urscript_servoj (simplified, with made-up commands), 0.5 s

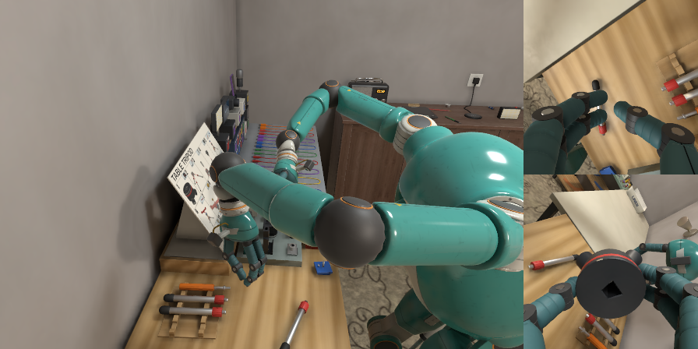R joints 109 74 -90 118 -17 23 133, 446 6 255, 1 92 -39, 49 34 80, 56, tips 0 -38 145, 12 35 146, -12 35 146. L joints 121 56 -91 85 -73 99 20, 522 193 203, -17 22 -96, 82 -51 -26, 6, tips 0 12 144, 12 -11 147, -12 -11 147. Torso joints 415. Base. Camera 453 751 747, 6 -88 -47, -100 -8 1
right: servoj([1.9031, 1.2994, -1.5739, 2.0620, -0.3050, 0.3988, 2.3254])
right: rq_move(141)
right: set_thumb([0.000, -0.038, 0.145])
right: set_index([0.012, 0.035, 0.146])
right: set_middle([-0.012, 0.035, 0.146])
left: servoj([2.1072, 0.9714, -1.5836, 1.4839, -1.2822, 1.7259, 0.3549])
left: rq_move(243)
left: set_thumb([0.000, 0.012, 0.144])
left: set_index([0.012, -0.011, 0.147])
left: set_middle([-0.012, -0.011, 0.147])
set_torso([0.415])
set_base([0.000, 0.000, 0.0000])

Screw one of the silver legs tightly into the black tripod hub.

right: rq_move(172)
right: set_thumb([0.000, 0.000, 0.131])
right: set_index([0.012, 0.004, 0.136])
right: set_middle([-0.012, 0.003, 0.136])
left: servoj([1.9847, 1.1515, -1.5704, 1.9940, -1.4257, 1.3999, 0.8011])
left: rq_move(194)
left: set_thumb([0.000, 0.025, 0.145])
left: set_index([0.012, -0.023, 0.147])
left: set_middle([-0.012, -0.023, 0.147])
